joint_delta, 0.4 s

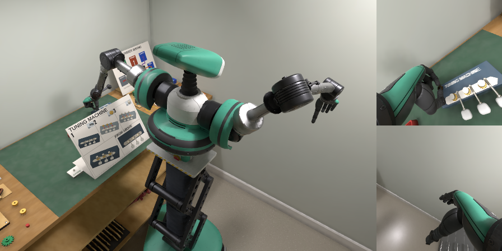R joints 15 147 -28 112 -28 35 163, 391 -450 418, 0 0 -100, 100 0 0, 96, tips 15 -12 123, 21 106 124, 4 106 125, -13 107 122, -28 104 102. L joints -15 105 -74 74 40 -7 146, 54 808 48, -1 -1 -100, 6 -100 1, 3, tips 18 -33 107, 19 -59 108, 6 -44 65, -10 -41 58, -21 -40 52. Torso joints 401. Base. Camera -746 -526 1092, 64 44 -62, 60 -80 5

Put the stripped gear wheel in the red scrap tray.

L500511497508504504500497t500498498i500503498m500499499r500499499l500499500 B500500500
